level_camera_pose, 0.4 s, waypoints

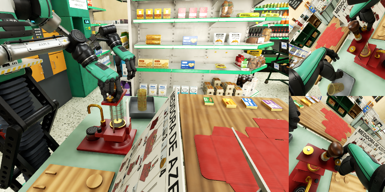R -125 247 539, 1 100 1, 95 -1 -30, 15, tips 4 29 123, 21 55 124, 5 64 125, -10 40 59, -21 40 54. L -94 224 725, 1 100 0, -79 1 61, 44, tips 15 -17 124, 24 -76 126, 6 -76 125, -10 -40 66, -21 -39 60. Camera 1255, -1 41 91, 100 1 0
R469562385501600501595499470015t500500500i500500500m500500500r500500500l500500500 L477556431501600500421501561044t500500500i500500500m500500500r500500500l500500500

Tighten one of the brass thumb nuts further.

R469562383500600500580500441000t523539482i500489495m499478489r500501498l500501498 L476556431501600500421501561043t499500500r500500499l500500499
